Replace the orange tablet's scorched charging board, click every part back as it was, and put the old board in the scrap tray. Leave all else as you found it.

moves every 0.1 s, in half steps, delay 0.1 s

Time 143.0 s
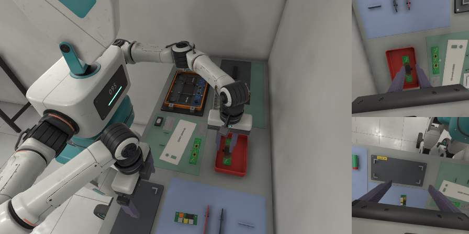C549 R466657312501600500525500597128e408597265 L532668356501600500403501525036e501611423

L404510506501500502500
L406524506e510504526
L426536504e507510517
L449540504e505516511
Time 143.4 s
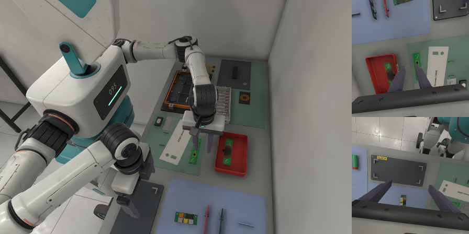C549 R466657312501600500525499597128e408597265 L512670357501600500403501525036e504610431

L473528501
hold
hold
hold
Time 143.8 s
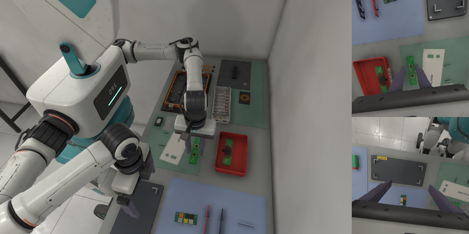C549 R466657312501600500525499597128e408597265 L507675357500600500403500525036e504612432

L499514502500500500496
L497526505
L499528504500502500500
L501520502
